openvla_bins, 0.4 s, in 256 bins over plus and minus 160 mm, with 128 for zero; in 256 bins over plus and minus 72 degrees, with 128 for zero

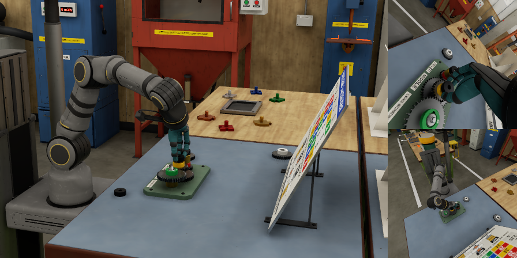R -40 70 1432, -1 96 27, 36 -25 90, 26, tips 13 20 105, 20 58 105, 5 58 105. Base. Camera 558, 1 -96 -29

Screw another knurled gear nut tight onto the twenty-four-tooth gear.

128 128 128 127 201 150 21 131 153 116 126 115 124 128 116 123 128 128 128
